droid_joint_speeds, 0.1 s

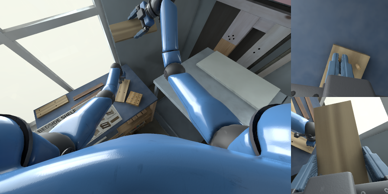R joints -10 64 73 42 -104 -89, 711 40 1372, 25 71 -66, 75 28 59, 90. L joints -1 42 40 0 -68 -2, 720 203 899, 26 -1 -97, -4 -100 0, 6. Torso joints 770. Base. Head -2 62. Camera 93 -3 1677, 47 -2 -88, -4 -100 0

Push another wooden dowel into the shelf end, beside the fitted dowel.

[0.00, -0.02, 0.06, 0.01, -0.03, 0.03, 0.15, 0.02, -0.02, 0.13, 0.07, -0.15, -0.03, 0.79, 0.000, 0.000, 0.000, 0.00, 0.00, 0.00]
